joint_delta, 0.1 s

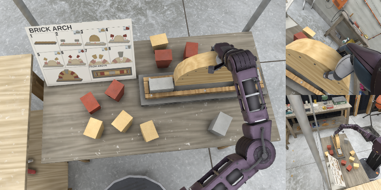R joints 122 75 -104 72 84 -73 9, 504 -519 1034, -1 -4 -100, 97 -24 0, 49, tips 13 9 105, 18 70 105, 3 70 106, -11 70 102, -23 70 92. Torso joints 567. Base. Camera 201 -125 1873, 30 -11 -95, -34 -94 0

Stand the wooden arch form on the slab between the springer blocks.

R491505500509497508499485t501544484i499474494m501485497r500494499l500500500 B500500500
